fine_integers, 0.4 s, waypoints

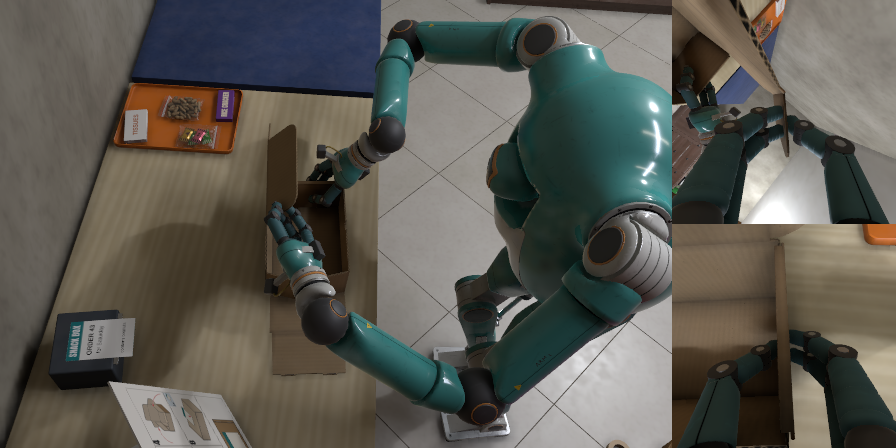R 504 -137 46, 60 -2 -80, -1 -100 1, 3, tips 0 -10 144, 12 10 146, -12 10 146. L 572 63 252, 28 -96 -7, 61 12 78, 0, tips 0 8 145, 12 -8 147, -12 -5 145. Base. Camera 552 753 1171, -7 -58 -81, -100 5 4
50431,-13700,4625,29635,-140,9883,338,0,-1047,14394,1151,1016,14627,-1152,987,14592,57156,6271,25224,14659,7586,-2911,0,0,772,14534,1151,-769,14678,-1152,-528,14513,0,0,0

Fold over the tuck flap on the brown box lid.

50454,-13706,4500,29654,-140,9852,0,0,1153,13173,1151,-688,13834,-1152,-848,13757,56151,6320,22759,15371,4638,318,0,0,-1817,12937,1151,1342,13590,-1152,842,13831,-6,1,-1
